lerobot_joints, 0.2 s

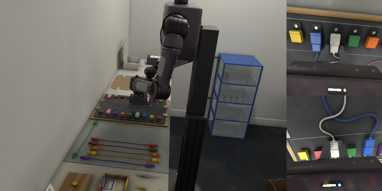R joints -43 7 6 110 -23 -65 112, 200 -260 35, 0 0 -100, 100 -1 0, 21. L joints 7 8 -61 83 -42 -74 12, 249 -58 36, 0 -1 -100, 100 -1 0, 28. Torso joints 934. Base. Camera 111 1448 852, 7 -91 -42, -99 -10 6
{"right_j1.pos": -43.2, "right_j2.pos": 7.0, "right_j3.pos": 6.4, "right_j4.pos": 109.8, "right_j5.pos": -23.5, "right_j6.pos": -65.2, "right_j7.pos": 112.0, "right_grip.pos": 19, "left_j1.pos": 7.2, "left_j2.pos": 8.3, "left_j3.pos": -61.5, "left_j4.pos": 82.6, "left_j5.pos": -41.7, "left_j6.pos": -74.3, "left_j7.pos": 11.5, "left_grip.pos": 25, "t1.pos": 934.0, "forward.pos": 0.0, "left.pos": 0.0, "turn_left.pos": 0.0}

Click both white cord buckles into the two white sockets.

{"right_j1.pos": -43.3, "right_j2.pos": 8.2, "right_j3.pos": 5.0, "right_j4.pos": 110.0, "right_j5.pos": -21.5, "right_j6.pos": -65.3, "right_j7.pos": 112.3, "right_grip.pos": 29, "left_j1.pos": 7.2, "left_j2.pos": 8.0, "left_j3.pos": -61.5, "left_j4.pos": 82.2, "left_j5.pos": -41.8, "left_j6.pos": -74.8, "left_j7.pos": 11.5, "left_grip.pos": 29, "t1.pos": 934.0, "forward.pos": 0.0, "left.pos": 0.0, "turn_left.pos": 0.0}
